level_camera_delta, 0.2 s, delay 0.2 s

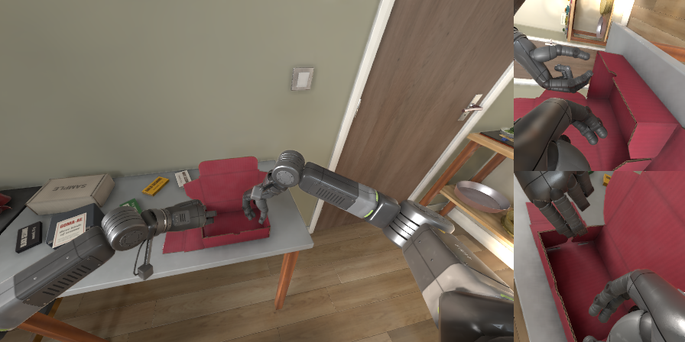R 3 494 370, 6 97 -23, -76 19 62, 22, tips 15 28 124, 23 65 125, 7 65 125, -10 40 66, -21 39 60. L -175 498 366, -3 76 65, -98 10 -16, 42, tips 15 -18 124, 24 -75 125, 7 -75 125, -10 -40 66, -21 -39 60. Base. Head -14 37. Camera 1390, 1 63 77, 100 -1 0

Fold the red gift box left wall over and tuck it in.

R487503490493533499501t500499500i500500500m500500500r500500500l500500500 L500500500500500500499t500499500i500501500m500501500r500499500l500500500 B500500500
